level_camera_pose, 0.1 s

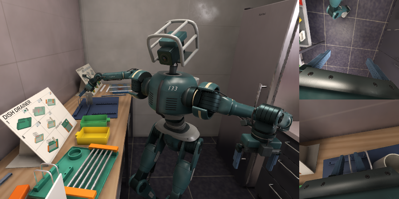R -548 460 1289, -71 70 -11, -14 0 99, 30. L 389 432 484, 0 100 0, 100 0 -6, 110. Base. Camera 604, 1 35 93, 100 -3 0
R363615572429570489486500599030 L597608371500600500600500494110 B500500500

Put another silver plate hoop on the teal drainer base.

R363616572429570490486500599030
